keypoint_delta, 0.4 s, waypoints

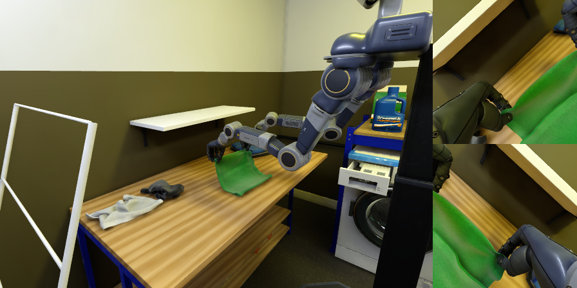R 158 404 1295, -16 98 9, -83 -19 53, 0, tips 15 34 124, 21 49 125, 5 48 126, -12 47 122, -27 49 109. L -8 405 1123, -11 98 15, 59 19 -78, 2, tips 15 -33 125, 22 -50 126, 5 -49 126, -13 -47 122, -28 -49 110. Base. Camera 1354, -1 28 96, 100 3 0

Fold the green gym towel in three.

R508441498476496514476492512t503529488i498482492m500491495r500500500l500500500 L505440490483495525490493517t503469487i498517492m499510495r500500500l500500500
